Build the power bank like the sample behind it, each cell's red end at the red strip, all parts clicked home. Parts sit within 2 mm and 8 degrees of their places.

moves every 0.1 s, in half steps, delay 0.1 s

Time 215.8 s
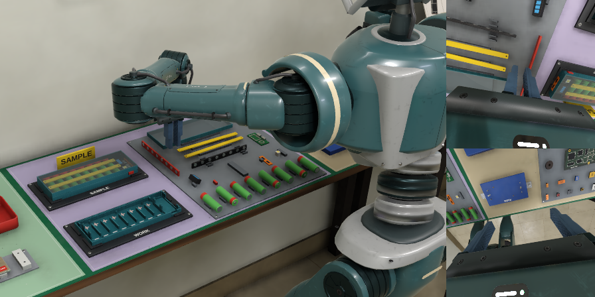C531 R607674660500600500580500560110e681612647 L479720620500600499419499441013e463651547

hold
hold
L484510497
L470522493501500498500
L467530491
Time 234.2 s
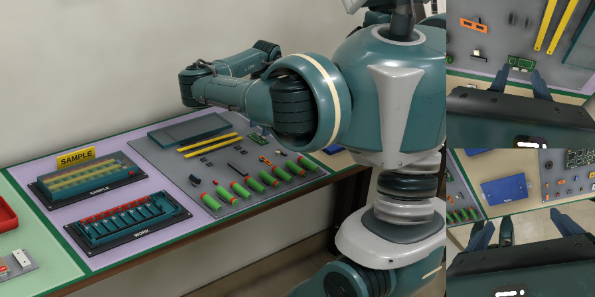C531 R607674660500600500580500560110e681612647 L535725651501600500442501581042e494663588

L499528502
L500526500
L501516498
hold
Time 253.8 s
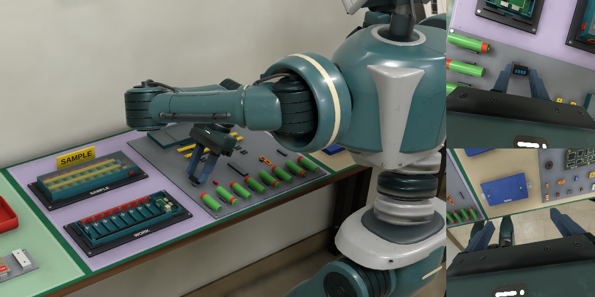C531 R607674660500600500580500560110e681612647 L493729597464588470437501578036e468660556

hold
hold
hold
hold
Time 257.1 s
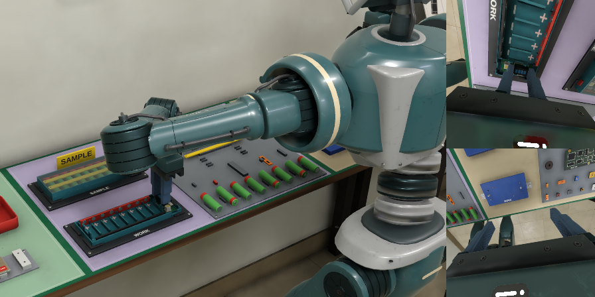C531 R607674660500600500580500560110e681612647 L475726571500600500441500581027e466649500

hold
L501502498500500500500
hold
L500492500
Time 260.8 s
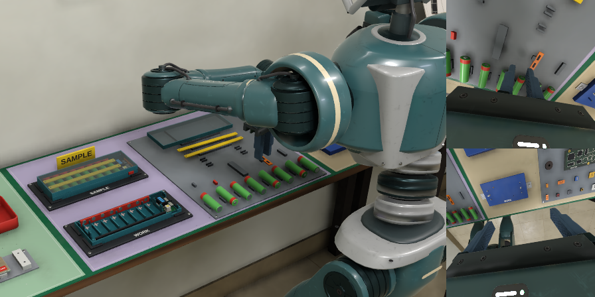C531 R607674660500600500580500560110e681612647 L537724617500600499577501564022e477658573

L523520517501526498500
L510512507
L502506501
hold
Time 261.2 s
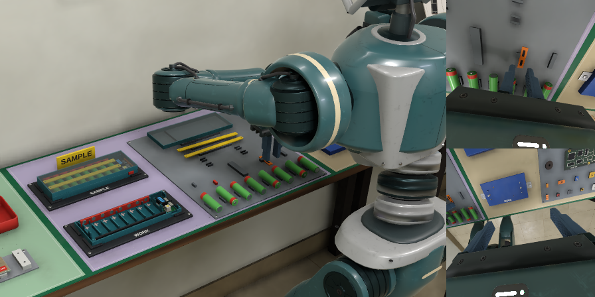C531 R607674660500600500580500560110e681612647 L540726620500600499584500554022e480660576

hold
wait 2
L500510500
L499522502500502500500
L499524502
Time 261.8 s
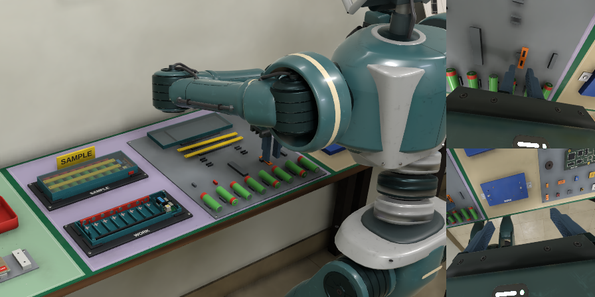C531 R607674660500600500580500560110e681612647 L540728620500600499584500555022e480661576

L499518502
L500510500
hold
hold
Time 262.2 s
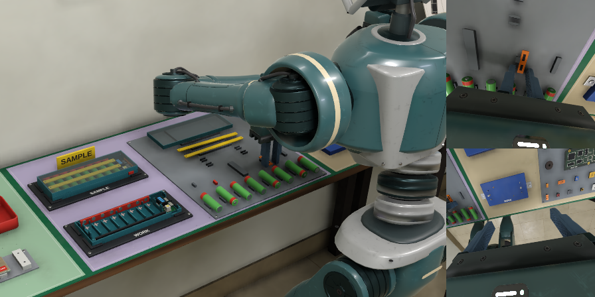C531 R607674660500600500580500560110e681612647 L540731620500600499584500554022e480662576

L500500500502500501478
hold
L500500500500500500500
hold
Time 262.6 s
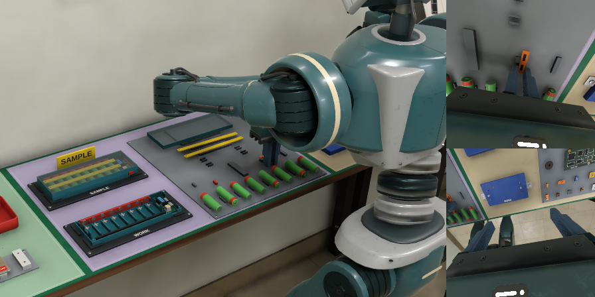C531 R607674660500600500580500560110e681612647 L540731620500600500584500554011e480662576

hold
hold
L502494501
L504484502
L502472501
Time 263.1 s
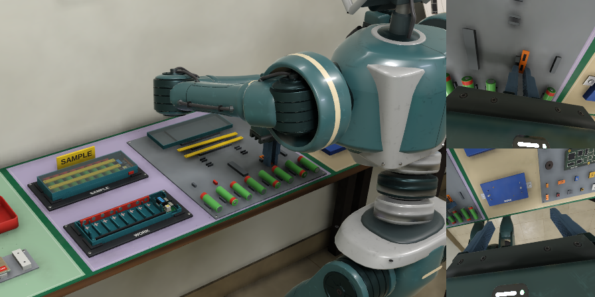C531 R607674660500600500580500560110e681612647 L540730620500600499584500554011e480662576

L502466501501500498500
L499472502505498494500
L500482504509498485500
L499482506520498472500
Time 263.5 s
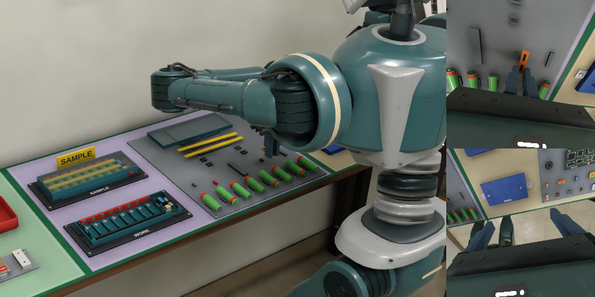C531 R607674660500600500580500560110e681612647 L541724621505600503584494554011e478659574

L499476506528498460500
L498470508533496454500
L500470509533496449500
L502470510532496451500
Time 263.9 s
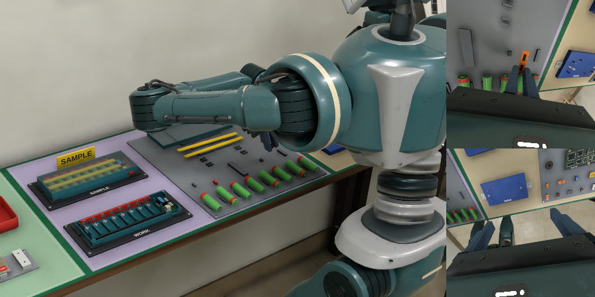C531 R607674660500600500580500560110e681612647 L541719622532592522576461552011e470662560

L500472509529496456500e480518415
L499478506524496467500
L500486504517498477500
L501492503
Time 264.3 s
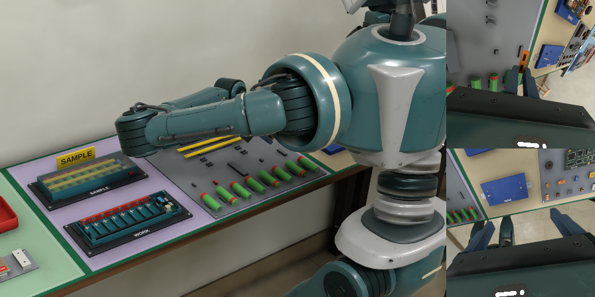C531 R607674660500600500580500560110e681612647 L541714624556572540558431543011e466667540

hold
L500500500500500500500
hold
hold
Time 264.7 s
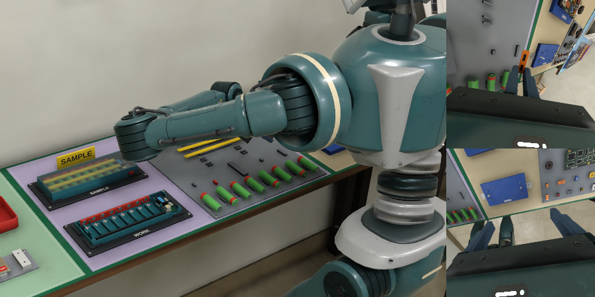C531 R607674660500600500580500560110e681612647 L541713624557571541557430542011e466667540

hold
R501502503499502502500
R500506504497506505500e509508495
R499508506496510509500
R498512508496510514500e519524491
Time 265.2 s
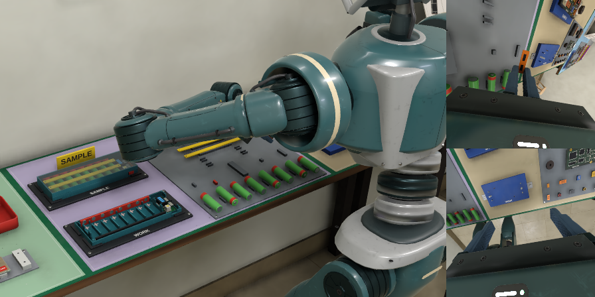C531 R607675661498600499582503558110e681613646 L541713624557571541557430542011e466668540

R498516510495512515500e524532491
R496518509491514518500e524538491
R489520508491514520500e523542493
R483524508490514522500e519552498
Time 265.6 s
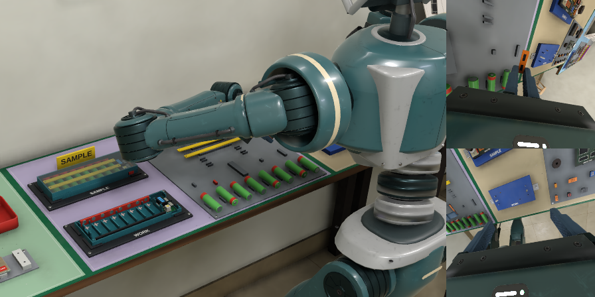C531 R606678663485599494586516549110e686619645 L541713624557571541557430542011e466668540

R475528506489514524500e515558501
R468530503488514525500e510562502
R459530498487510527500e506566505
R447530495485508526500e498570510
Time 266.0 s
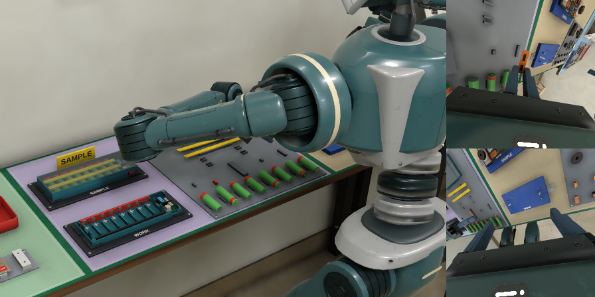C531 R600684664464593488585538537110e689635645 L541713624557571541557430542011e466668540

R438530491485504526500e487566518 Le500502500
R432528486484502525500e478562523
R423522479486498524500e469556528
R420522473488496521500e461556530
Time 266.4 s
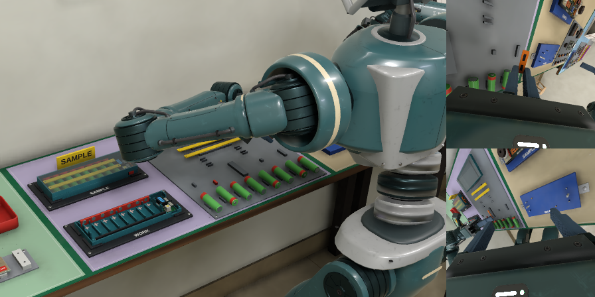C531 R588689662449584480578555530110e687645648 L541713624557571541557430542011e466668540

R418518468489492519500e455544534
R418514464490490517500e450534536
R421512461493488514500e445526536
R427512459495488511500e444518535
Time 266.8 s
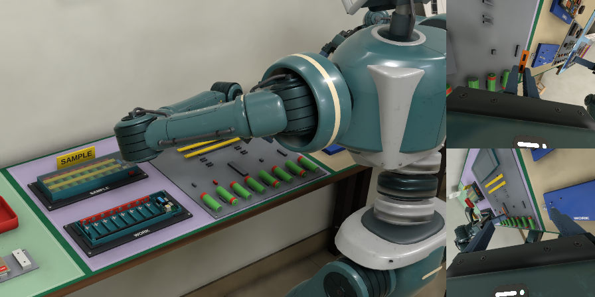C531 R570693656440574470568567530110e677655655 L541714624557571541557430542011e466668540

R432510457497486507500e446510534
R442508459499486506500e446506530
R450508461500488504500e448500526
R459508465501488503500e456494523
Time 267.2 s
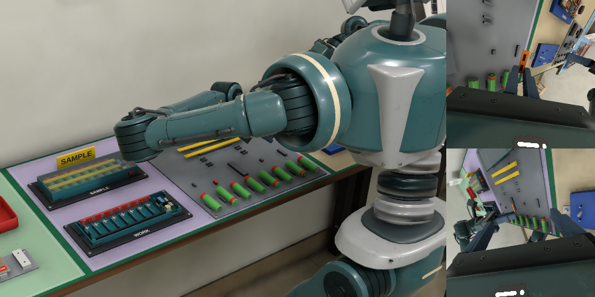C531 R557695647439570463561571534110e665658663 L541713624557571541557430542011e466668540

R465508470502490501500e459490521
R472508476502492501500e466490517
R479506479502492501500e472490513
R484504486502494501500e482492509
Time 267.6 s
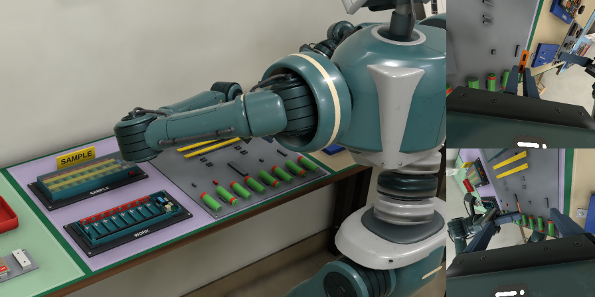C531 R550697641441570459558572539110e656657667 L541714624557571541557430542011e466668540

R493504492503496499500
R497502496
hold
hold
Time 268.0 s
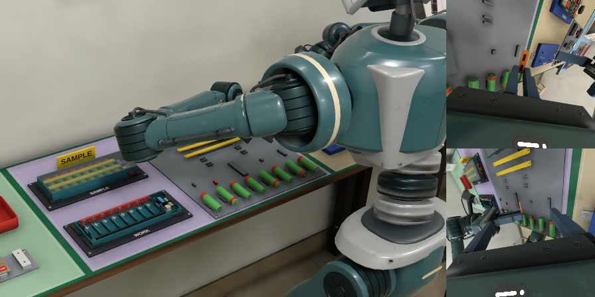C531 R548697640442570459557571542110e653656669 L541713624557571541557430542011e466668540

R494508495500500500460
R485518489499502502460
R475530484499502502460
R468538478499502502460
R464542474498502499460
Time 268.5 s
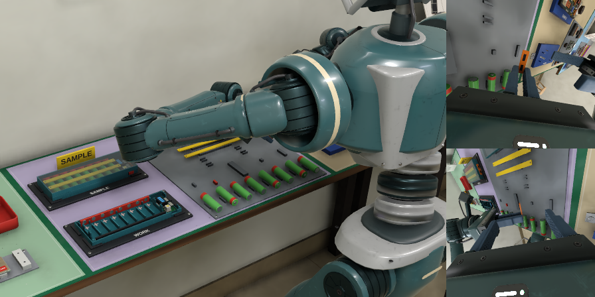C531 R545701638441570459557571541088e650658669 L541713624557571541557430542011e466668540

R465542475498502499460
R471532482499502502460
R480524486499500502460
R487516490500500500462
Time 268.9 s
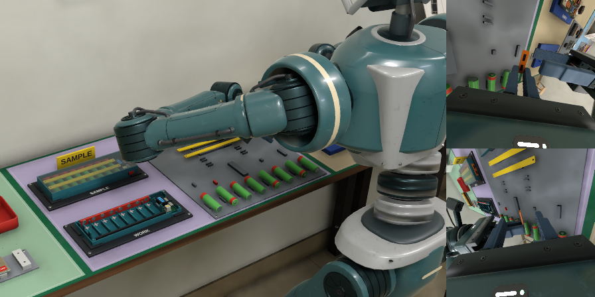C531 R538709633441569459557572539052e643663669 L541713624557571541557430542011e466668540

R490512493
R494508495
R495506497
R498504499
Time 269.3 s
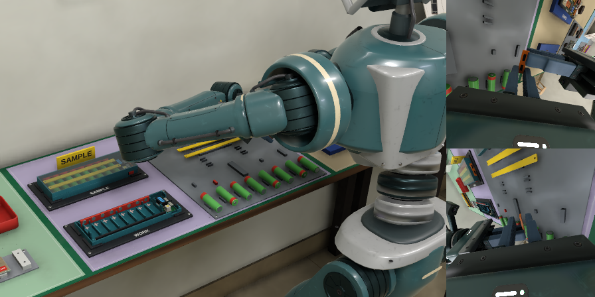C531 R536712631441569459557572539016e640665669 L541713624557571541557430542011e466668540

hold
hold
R500500500500500500486
hold
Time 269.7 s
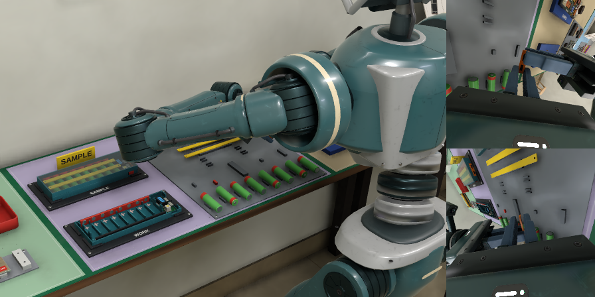C531 R536713631441569459557572540014e639665669 L541713624557571541557430542011e466668540

hold
hold
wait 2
L500500500501500498510
hold
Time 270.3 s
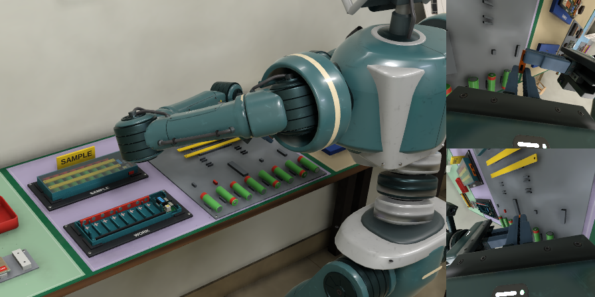C531 R535713631441569459557572539002e639665669 L541713624557571541557430542011e466668540

L500500500500500500500
hold
L496494498
L488486492
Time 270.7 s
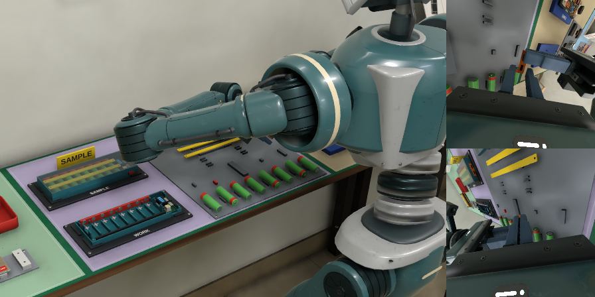C531 R535713631441570459557572540002e639665669 L541713624558571541557429542021e466668539

L477472483
L467460476
R500502500501500498500 L451460468496500505497
R501506503506500492500 L434476462489500515500
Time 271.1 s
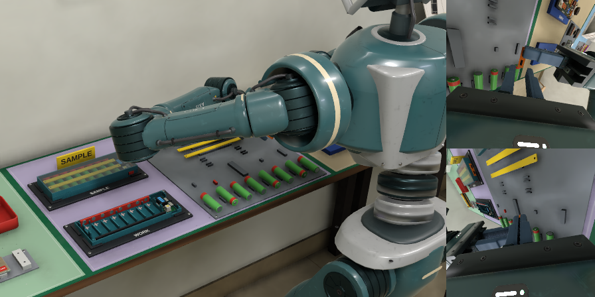C531 R535713631441569459557572539002e639665669 L536708621558571541557429542021e464664534

R502510505512500484500e473480510 L423488457483500523500
R500516509518500475500 L419492455481500526500e490456469
R501524512524502467500 L428494460482500525500e493460477
R501528512529500463500 L444496469485500517500
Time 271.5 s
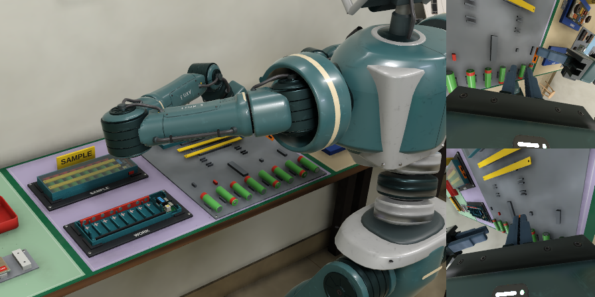C531 R536715632449578464564562545002e634662671 L521704612546582533566443549018e461656526

R500530513530500459500 L465498481490500511500
R502530514531500457500 L484498492
R503528512529500461500 L496500498
R502524510528500464500
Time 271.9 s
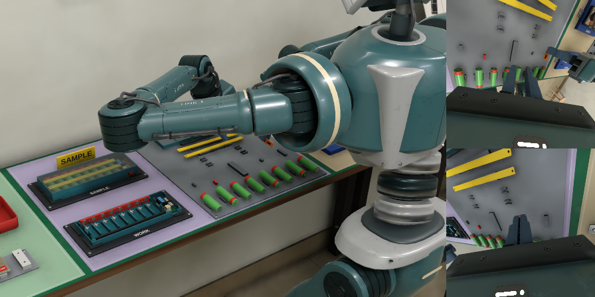C531 R536722635479597485579526555002e613656670 L512703607539588527571453552018e461652523

R503520508523500471500
R502512505516500481500
R501512503510500489500
R499516502
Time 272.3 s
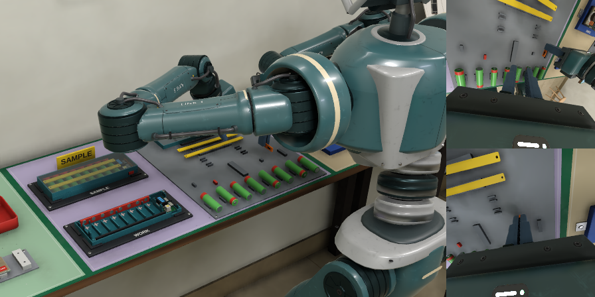C531 R537726636497600498582504557002e604655668 L512703607539588527571453552018e461652523

R500516500501500498500
R500510500
hold
hold
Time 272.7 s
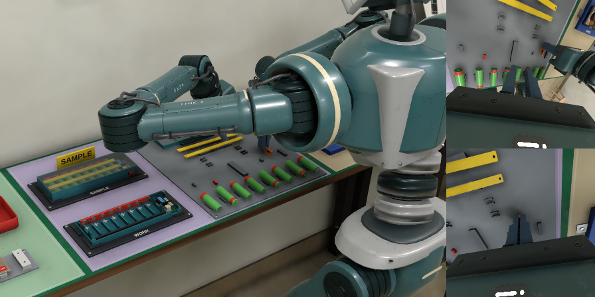C531 R537729637499600500582501557002e602656667 L512703607539588527571453552018e461652523

hold
R500504500498500499500
R500510500
R500510500
R500506500
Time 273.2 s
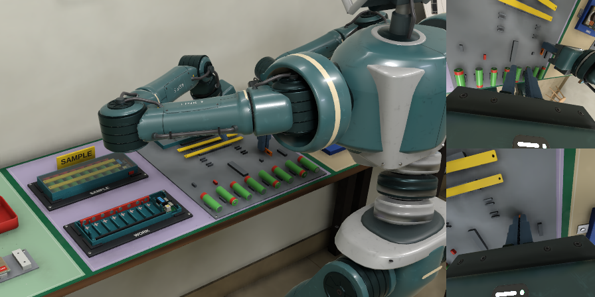C531 R537730637499600499582501557002e602657667 L512703607539588527571453552018e461652523

R500504500
hold
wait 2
R500502500500500500512
hold
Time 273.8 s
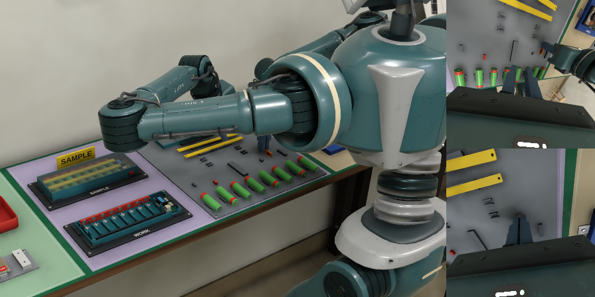C531 R537730637500600499582501557002e602657667 L513703607539588527571453552018e461652523

hold
hold
R500496500
R500490500
R500478500
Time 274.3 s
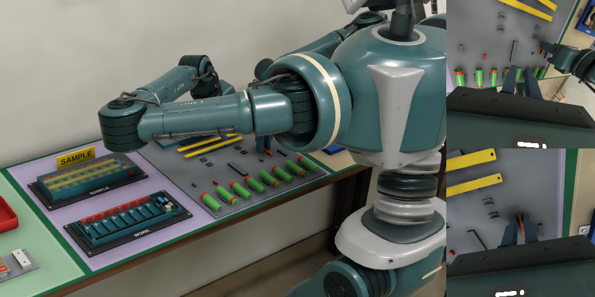C531 R537730636500600499582501557014e602657667 L512703607539588527571453552018e461652523

R500462500
R502452501
R506456505
R514462509500498500500
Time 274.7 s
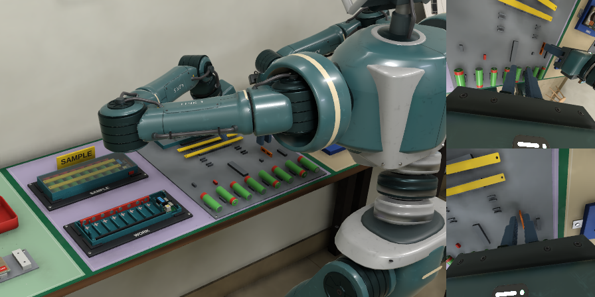C531 R537723636499600499582501558014e602653668 L512703607539588527571453552018e461652523

R524458514
R537448520498500499540
R556440526498500499540
R575434533500500500540 L502500501499500502500
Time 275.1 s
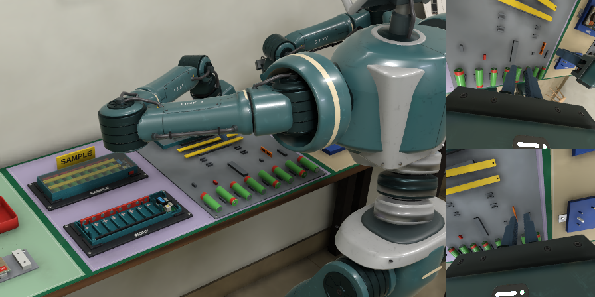C531 R543712640499600498581502558022e612646672 L512703607539588527571453552018e461652523

R593432537501500498540 L511504510497500505500
R607434539501500498540 L519508520493502510500
R625432545501500498540 L529514531488502516500
R638434549499500497540 L538518538485500522500
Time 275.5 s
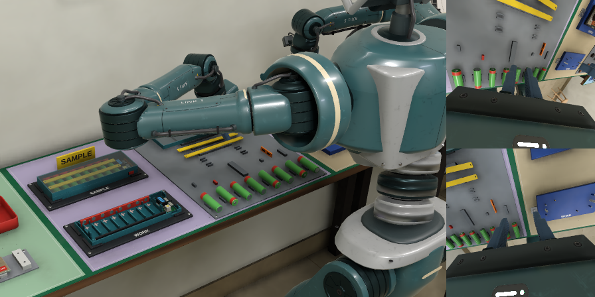C531 R564697647499600499581501558058e637639673 L515705610534591524574458553018e461653533

R644436550499500497540e663476459 L550526548483500523500
R645442548499500497539e661482441 L560534561483500523500
R630452543 L569544570483500523500
R613462538 L572552572484500525500
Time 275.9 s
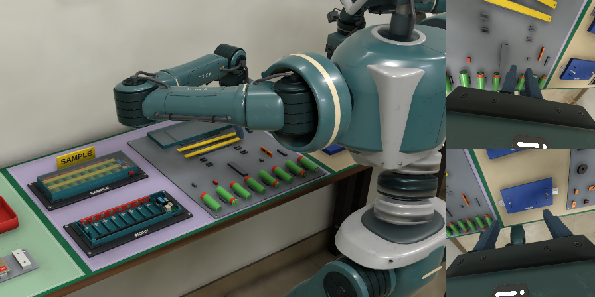C531 R589686656499600499581502558089e663636666 L524710619521597513579475557018e465654553

R583472526 L560548557484502524500
R560480519499502497500 L543544540486502520500
R531490510 L523534522491500514500
L512528512496500509500
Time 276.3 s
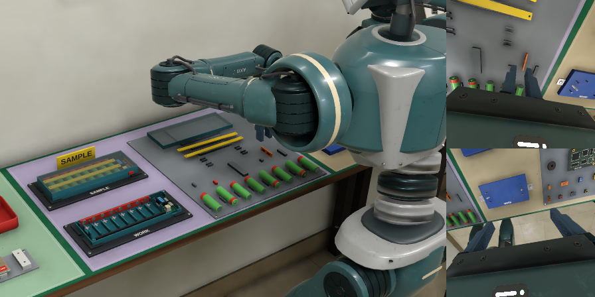C531 R609679662499600499581502558110e682638654 L537721632503600501582497558018e483657580

hold
L502506501
L500500500
hold
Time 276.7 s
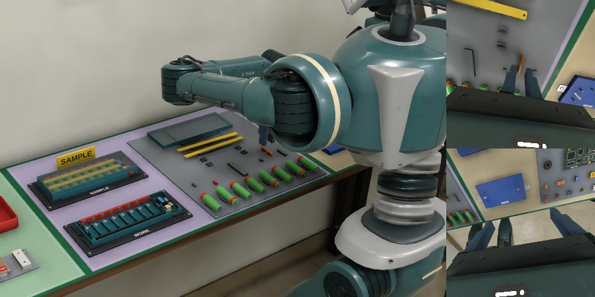C531 R609679662499600499581501558110e681638654 L538723633500600499582500558018e484658581

L500502500500500500494
L500512500500498500500
L501524498
L501528498
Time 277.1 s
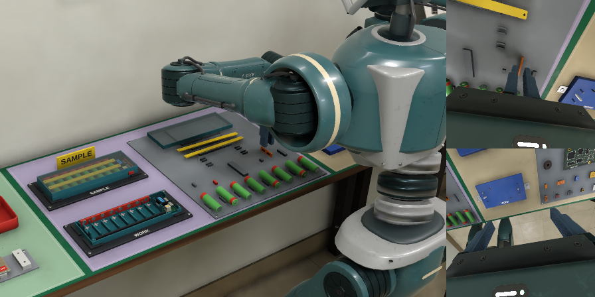C531 R609679662499600498582501558110e681638654 L538725633500600499581500558012e484658581

L500524500
L500514500
hold
hold
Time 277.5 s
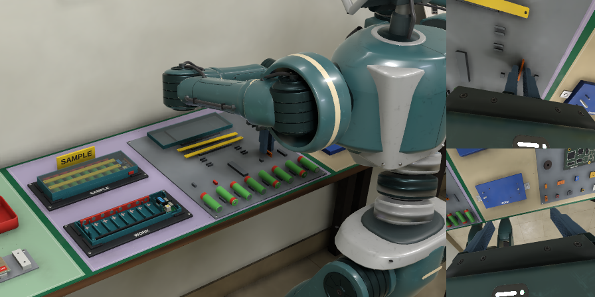C531 R609679662499600498582501558110e681638654 L538729633500600500581500559012e485661581

L500500500500500500488
hold
hold
hold
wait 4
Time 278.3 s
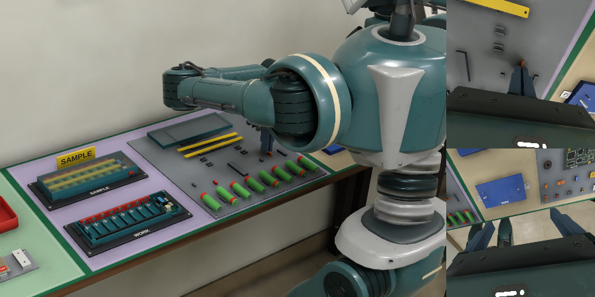C531 R609679662499600498582501558110e681638654 L538729633500600500581500559002e485661581

hold
hold
L500478500
L499458497
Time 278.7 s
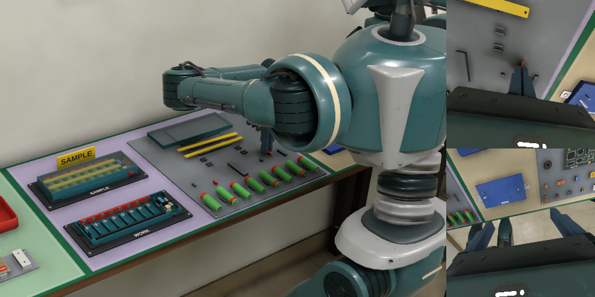C531 R609679662499600498582501558110e681638654 L538728633500600500581500559002e485660581

L488458488
L473472472
L457482455e455480455
L443486442
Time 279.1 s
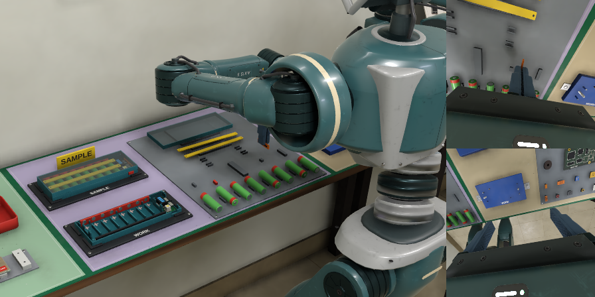C531 R609679662499600498582501558110e681638654 L533721627500600500581500559002e479656576

L431488430
L423492420
L420496416
L418498415
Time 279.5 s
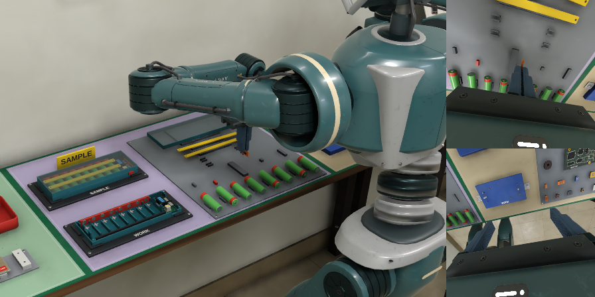C531 R609679662499600498582501558110e681638654 L518719611500600500581500559002e467653557

L420498416
L420500416
L420504416e484482380
L420506416e494480380
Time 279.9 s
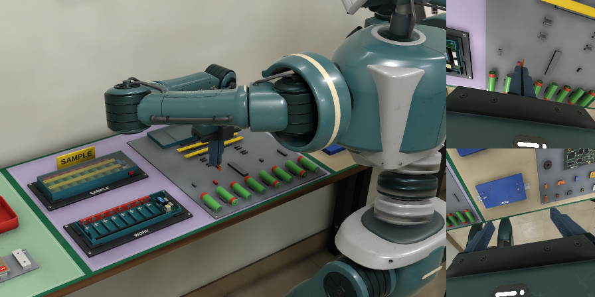C531 R609679662499600498582501558110e681638654 L501719594500600500581500559002e461650531

L419508418e504480383
L422510421
L436512434
L454514452
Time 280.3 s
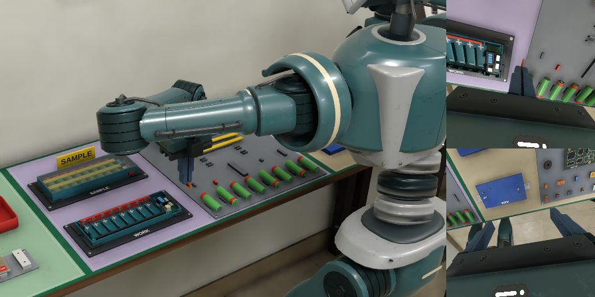C531 R609679662499600498582501558110e681637654 L486721579501600500581500559002e462647512

L471514469
L481514480
L491510491
hold
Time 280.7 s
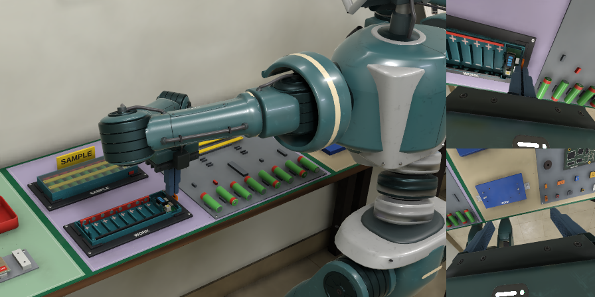C531 R609679662499600498582501558110e681637654 L480724573501600500581500559002e464646502

hold
hold
L499502502
L499506502
L500512500
